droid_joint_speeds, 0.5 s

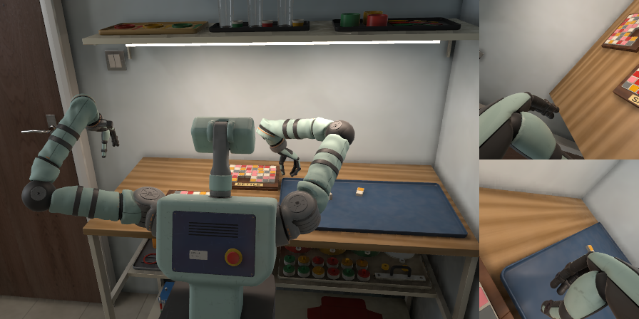R joints 140 58 -103 101 -125 127 -85, 561 -172 913, -3 12 -99, 24 -96 -12, 19, tips 13 24 105, 18 55 106, 3 56 105. L joints 114 139 -44 117 160 -115 57, 334 420 1091, -1 0 -100, -100 0 1, 81, tips 13 10 103, 18 -89 104, 3 -90 105. Torso joints 82. Base. Camera -914 -233 1643, 90 15 -41, 15 -99 -3

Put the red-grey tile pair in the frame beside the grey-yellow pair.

[0.19, 0.86, -0.33, 0.77, -0.39, -0.22, -0.34, 0.61, 0.000, 0.000, 0.000, 0.000, 0.000, 0.000, 0.000, 0.000, 0.000, 0.00, 0.00, -0.01, 0.00, -0.01, 0.00, -0.01, 0.00, 0.000, 0.000, 0.000, 0.000, 0.000, 0.000, 0.000, 0.000, 0.000, 0.000, 0.000, 0.000, 0.000]
